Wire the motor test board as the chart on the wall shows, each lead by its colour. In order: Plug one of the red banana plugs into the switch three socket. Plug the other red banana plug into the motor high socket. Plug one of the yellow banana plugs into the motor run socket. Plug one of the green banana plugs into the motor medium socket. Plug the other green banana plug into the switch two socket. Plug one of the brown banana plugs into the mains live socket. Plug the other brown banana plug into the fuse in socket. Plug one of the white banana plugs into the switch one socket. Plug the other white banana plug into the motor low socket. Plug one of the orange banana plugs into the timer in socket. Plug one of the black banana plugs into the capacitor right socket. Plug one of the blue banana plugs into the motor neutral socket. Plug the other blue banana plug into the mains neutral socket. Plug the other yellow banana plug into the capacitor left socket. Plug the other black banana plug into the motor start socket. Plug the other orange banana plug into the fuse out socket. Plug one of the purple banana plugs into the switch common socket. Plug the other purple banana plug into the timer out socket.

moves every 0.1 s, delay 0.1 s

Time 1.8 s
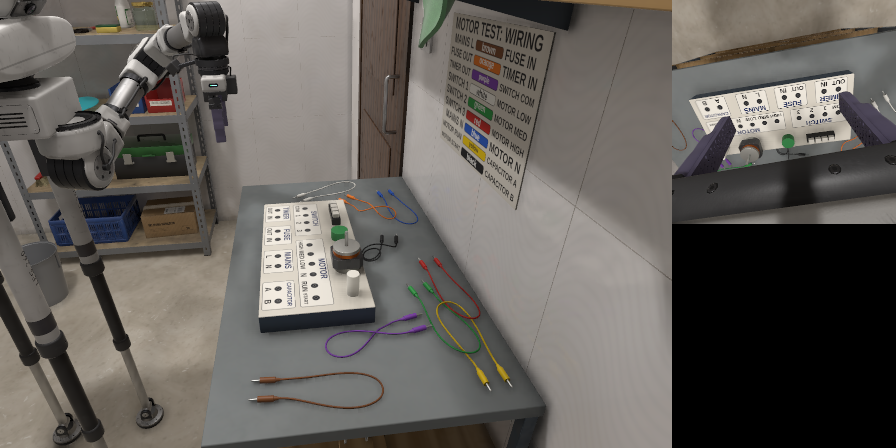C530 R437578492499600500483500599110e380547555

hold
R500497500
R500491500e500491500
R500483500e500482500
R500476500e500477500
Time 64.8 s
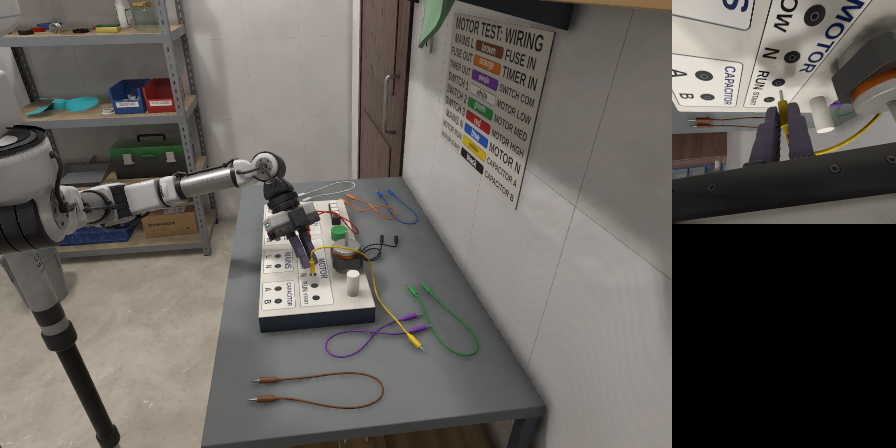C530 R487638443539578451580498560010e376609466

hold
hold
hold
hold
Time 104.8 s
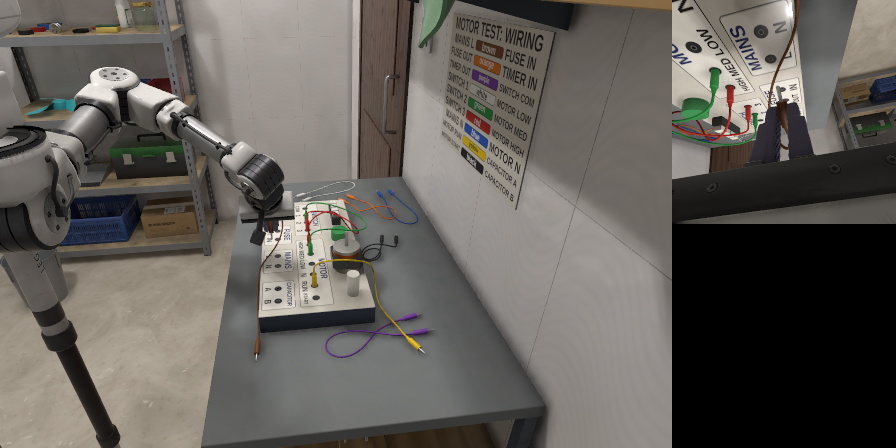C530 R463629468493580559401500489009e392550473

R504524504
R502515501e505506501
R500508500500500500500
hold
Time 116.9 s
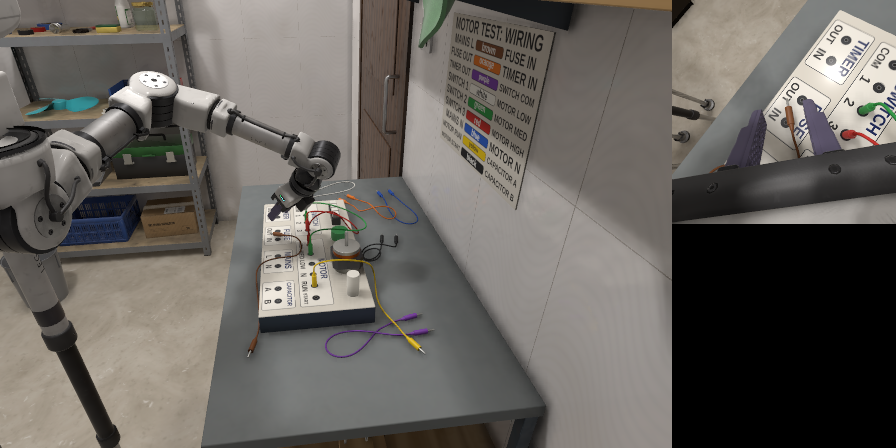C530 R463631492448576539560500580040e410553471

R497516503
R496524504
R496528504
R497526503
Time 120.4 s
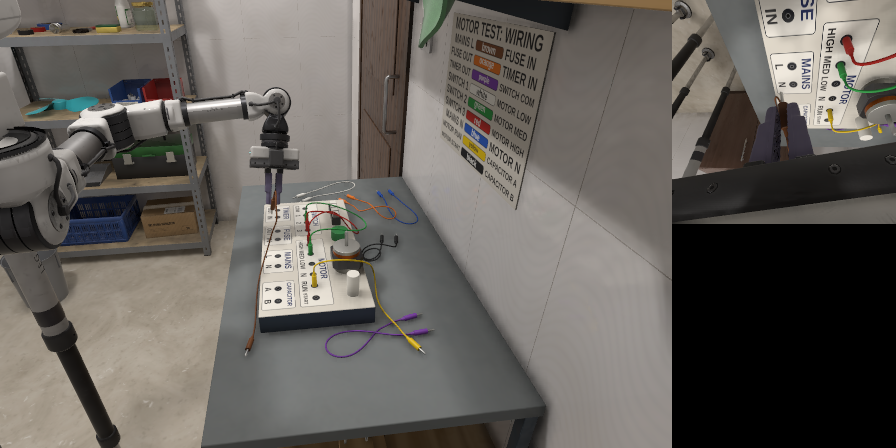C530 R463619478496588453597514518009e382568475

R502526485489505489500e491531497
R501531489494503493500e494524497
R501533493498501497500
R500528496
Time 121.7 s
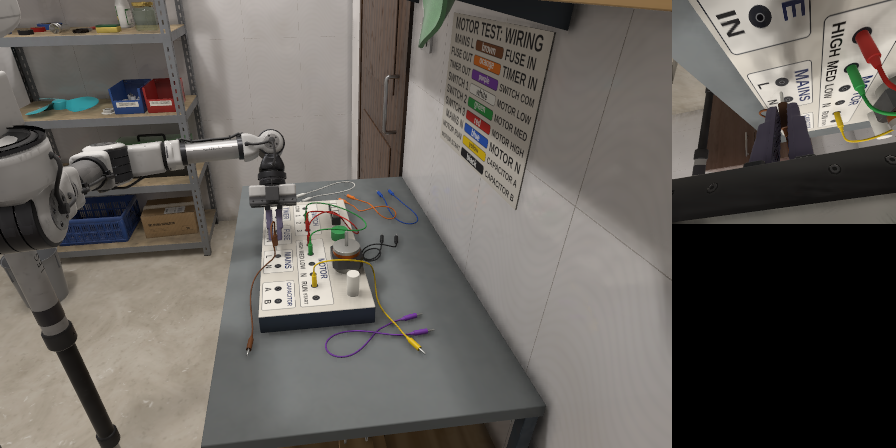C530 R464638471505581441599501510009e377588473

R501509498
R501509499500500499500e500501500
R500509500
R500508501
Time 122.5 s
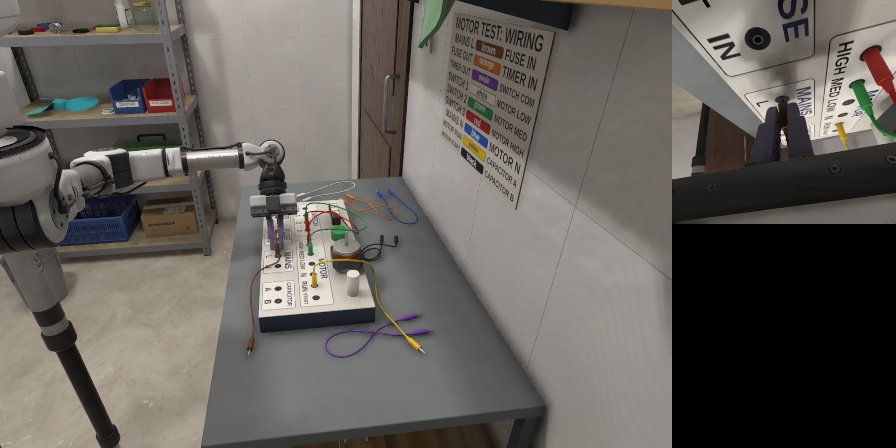C530 R465645471507580441599499510009e377591472

R500512500
hold
hold
hold
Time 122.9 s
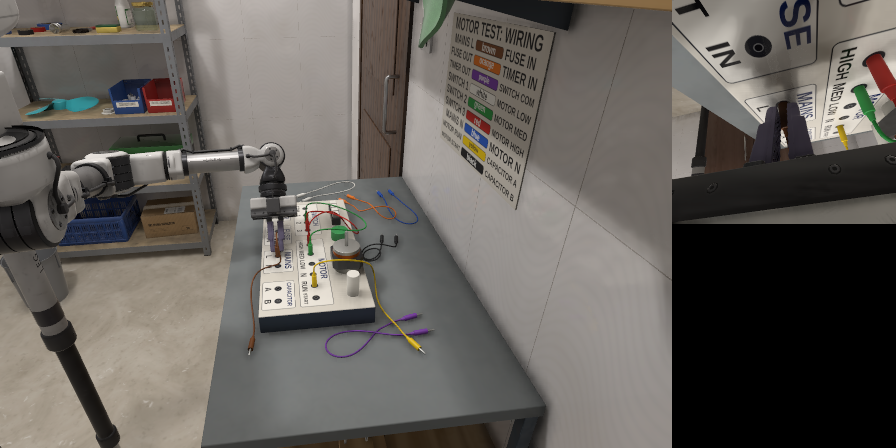C530 R465646471507580440599499510009e378592472

R500506500
R500503500
R500501500
R500499500
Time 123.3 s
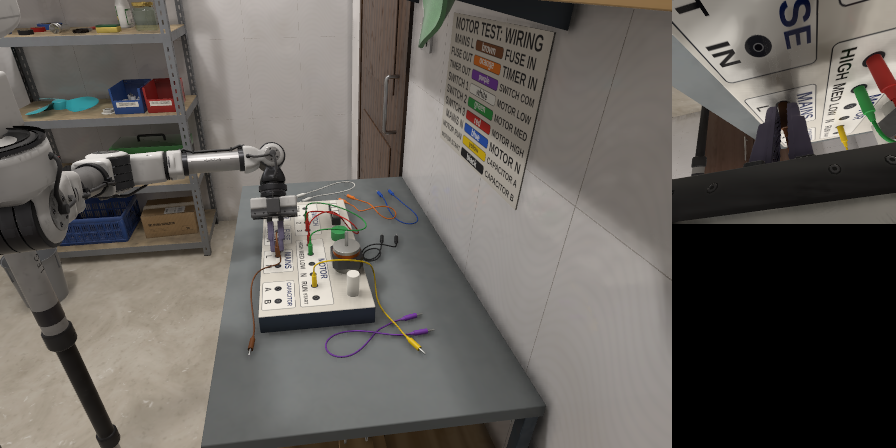C530 R465646471507580441599499510009e378592472

hold
hold
R500499500500500500511
hold
hold
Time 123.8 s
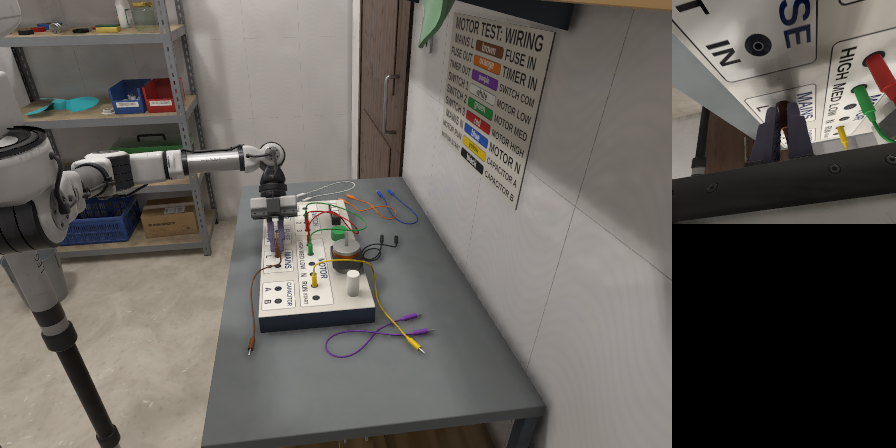C530 R465646471506581441599500510009e377592472

hold
hold
hold
R500498502
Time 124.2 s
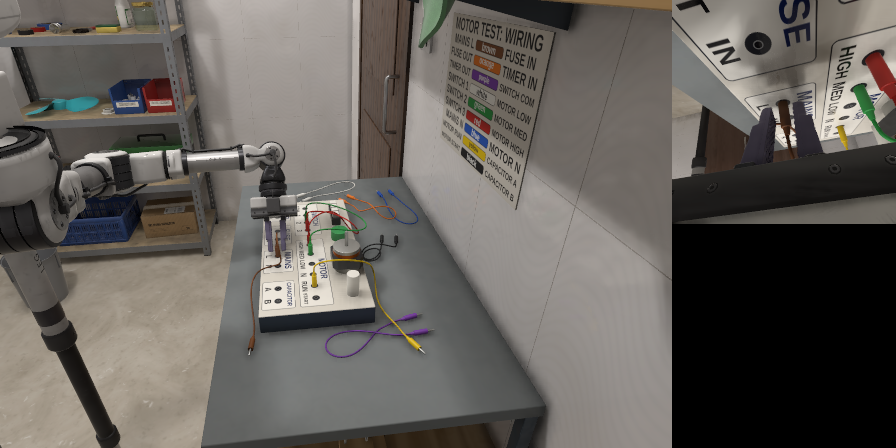C530 R465646471506581441599500510020e378592472

R500494504
R499486510e503489503
R498478516e504484504
R497470522e505482504
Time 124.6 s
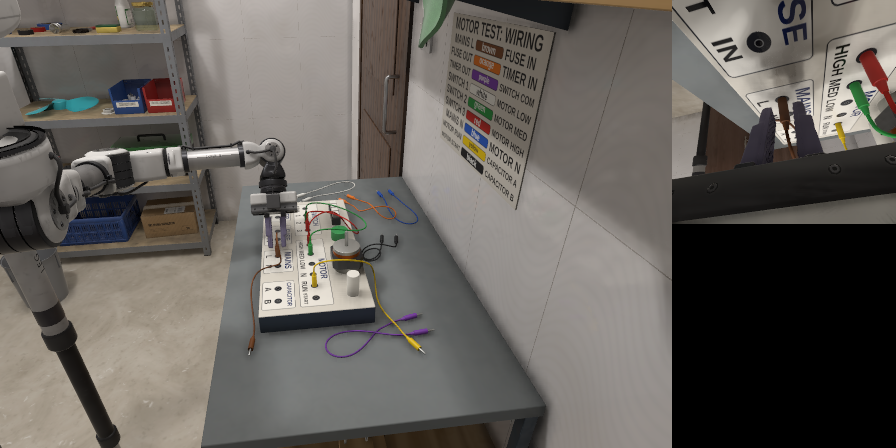C530 R465643473506581441599500510020e378590473

R497463525500499501500e507480504
R496462523500497503500e507477504
R496466515499493506500e505479503
R497474503498488510520e499481501
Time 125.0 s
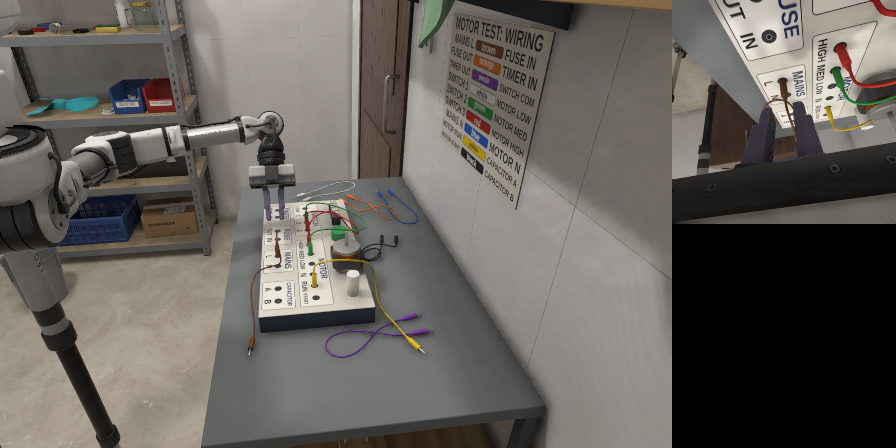C530 R463628483506581441599502512020e381581474

R497481490498482515500
R497488478498478519500
R497493470498475521500
R497497464498474522500e487485499
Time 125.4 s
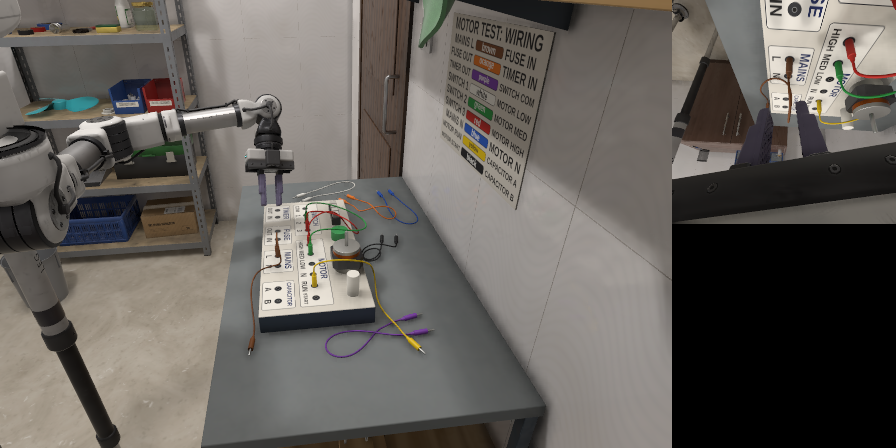C530 R462619480504581441591522536033e379574475

R496499461498474522500
R497500459498474523500e491482498
R497501458499473523500e491480497
R498501457499473522500e493478497
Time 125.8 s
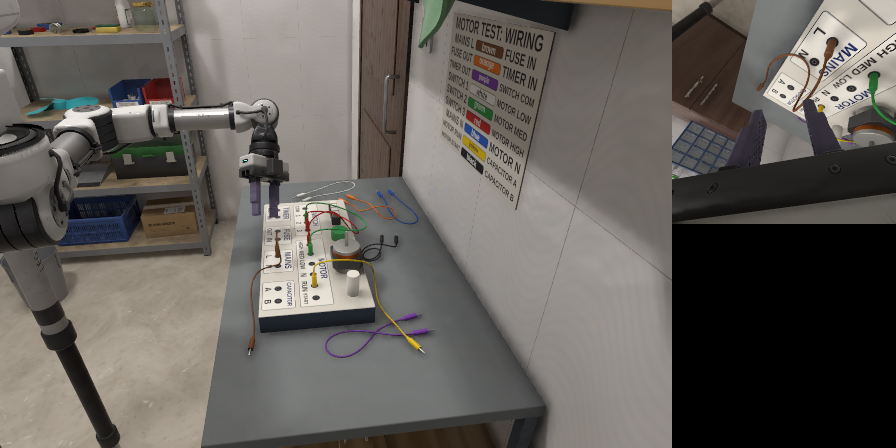C530 R460619464500580440559548565040e374567474

R498501457499473522500e496477497
R498501458499474523500e500475497
R498501458500474523500
R499501458500474523500
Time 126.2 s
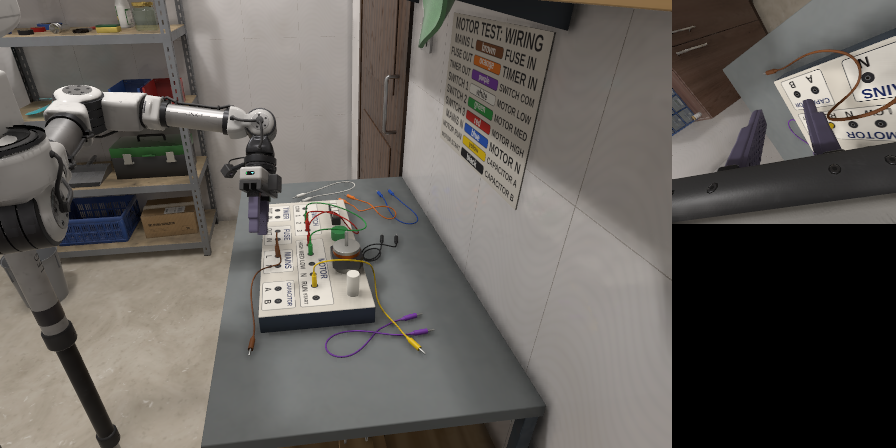C530 R459619445497580440511560579040e372557473

R499503459501474522500
R499507462501474522500e509490500
R499512467501473523500e511494501
R500519473501473523500e514500502
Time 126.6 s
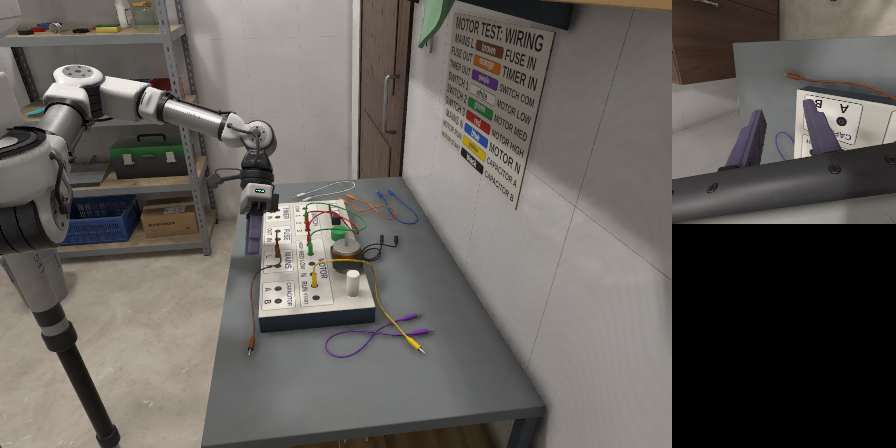C530 R458620428493579440462554575040e376549472

R501526479502474523500e517504503
R501531483502474523500e520503503
R501533485503474522500e523500502
R501531487503476521500e524499501
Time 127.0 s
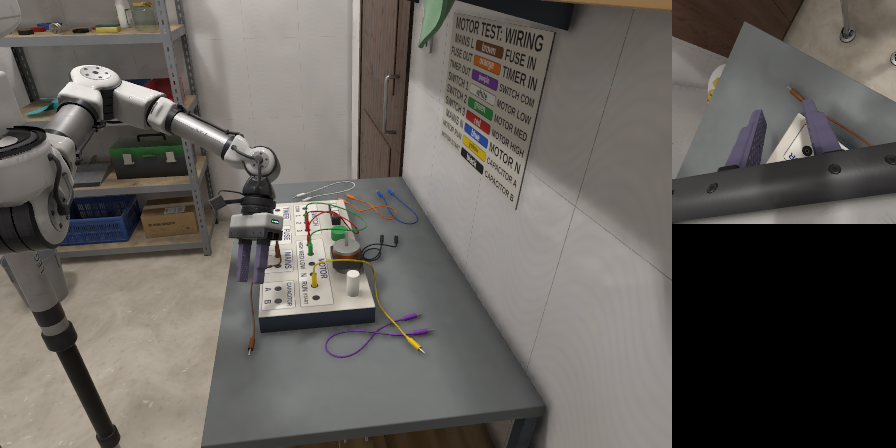C530 R458631418489578439421531553040e383549473

R501527489503479518500e523499500
R501522492502484514500e516501501
R501514495502489509500e510506501
R500508497501494505500
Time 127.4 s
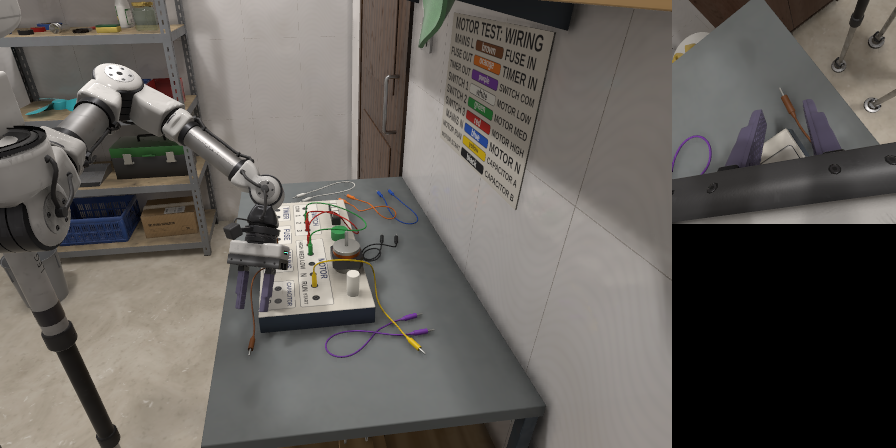C530 R458643413487578438404505527040e393550473

R500503499
hold
hold
R500500500500500500500
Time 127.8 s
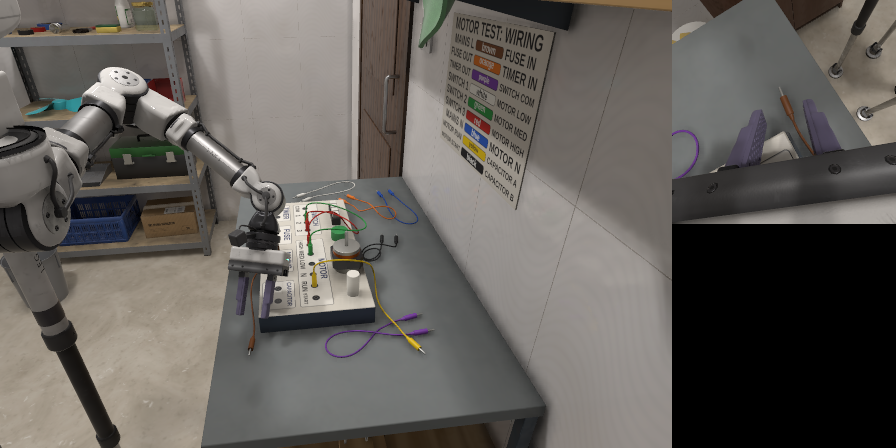C530 R458645412487578438402500521040e394551473

R499502497500500500484
R497506492
R496513489499501500500
R497521490
R499525493
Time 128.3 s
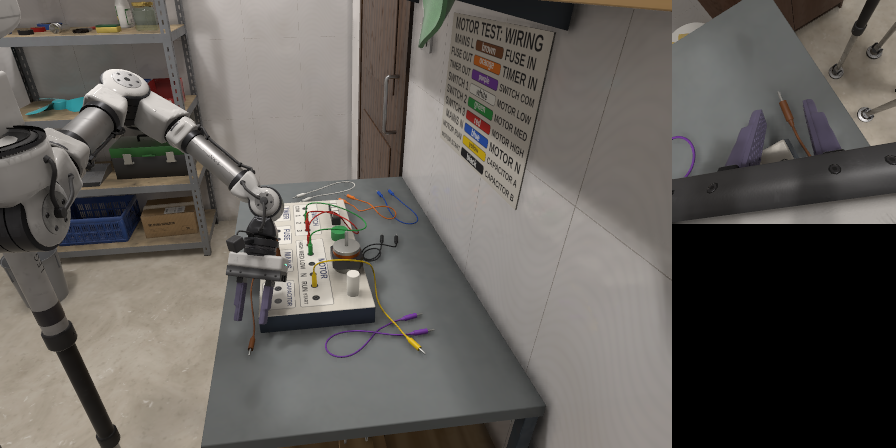C530 R457647410486577438402500522040e395553473

R500522496
R500517498
R500510499
R499506500
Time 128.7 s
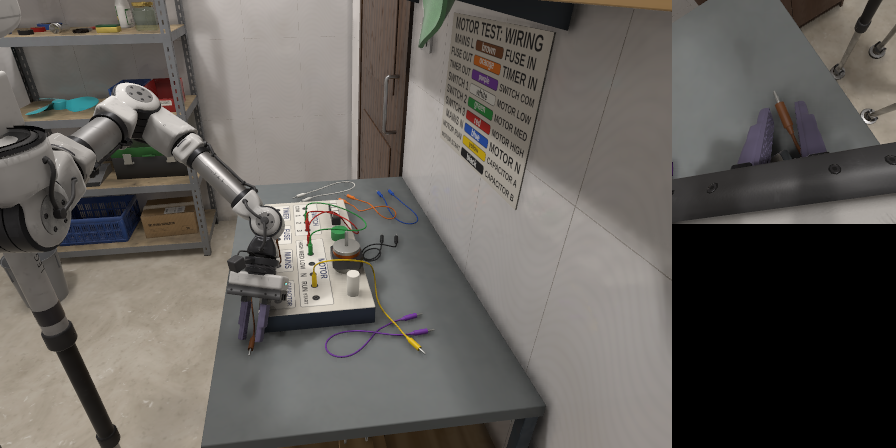C530 R457656407486577438402500522024e398559474

hold
R500504501500499501476
hold
hold
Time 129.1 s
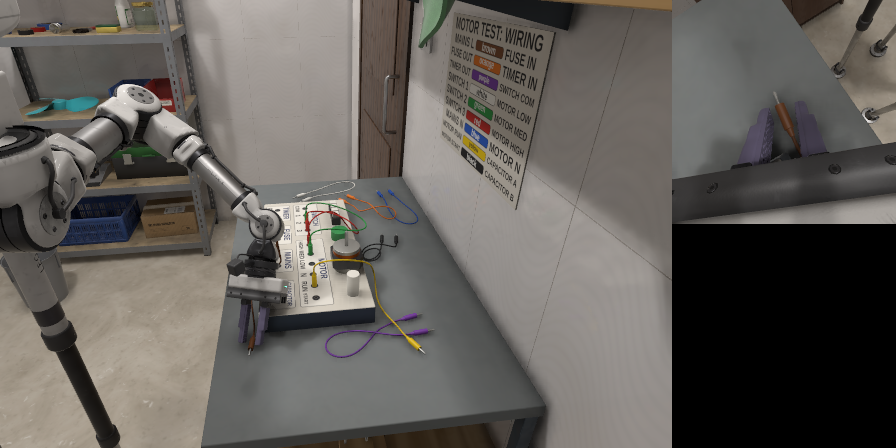C530 R457657407486578438402500522024e398560474

hold
hold
hold
hold
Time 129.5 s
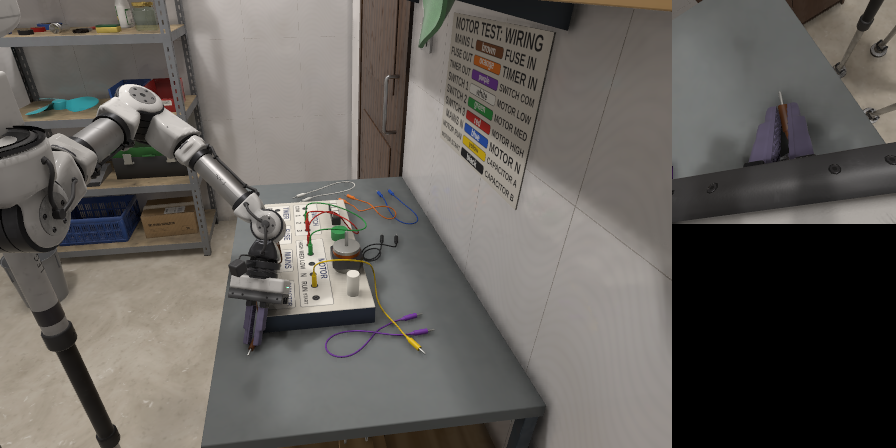C530 R458657406486578438402500522009e399560474

hold
R496500504
R496495503
R497486503e493489499
R499477502499500500500e493484498
R500467500e491479497
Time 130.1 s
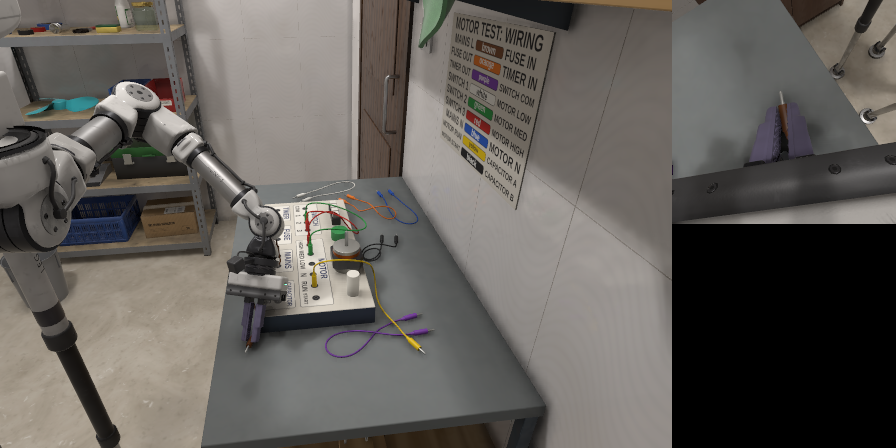C530 R457655407486577438402500521009e397558474

R500459499
R500450499e479483497
R499444499e474493498
R499440499e473499499
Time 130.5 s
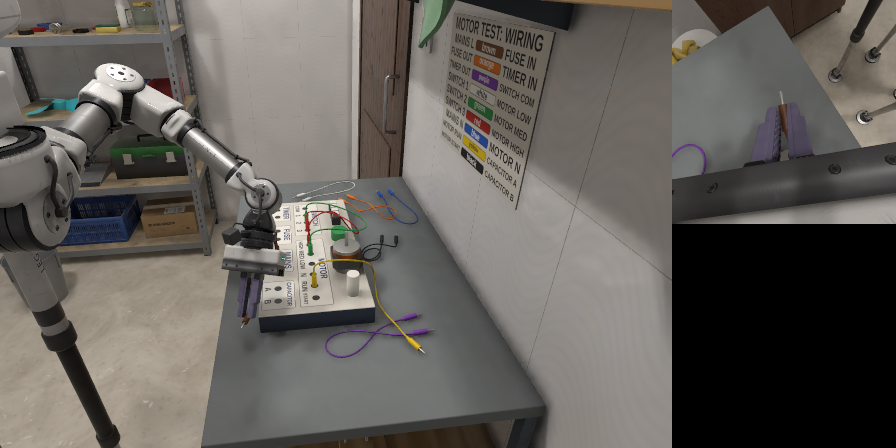C530 R457638407486577438402500522009e392549473

R499438499e477500499
R500443500e484496498
R500452500e490501499
R500466499e494506501
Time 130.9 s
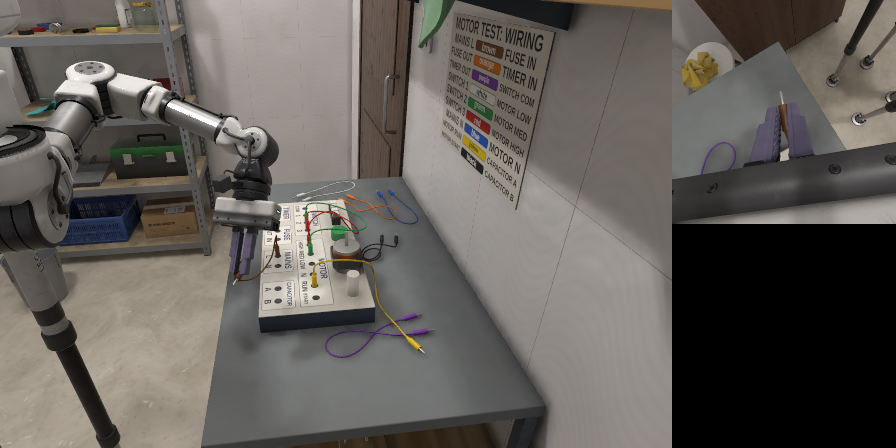C530 R457612407486578438402500522009e382547472

R500479499e497502500
R500490500
R500497500
hold
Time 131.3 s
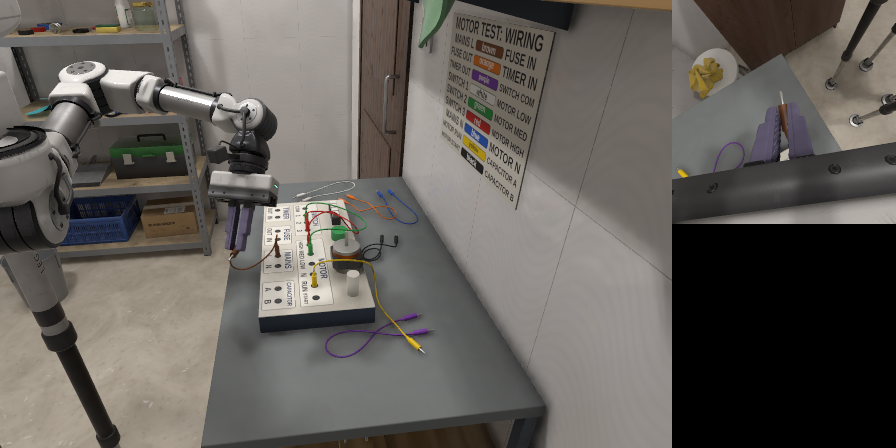C530 R457602407486577438402500522009e380547472

hold
hold
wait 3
B497502500
B487506500
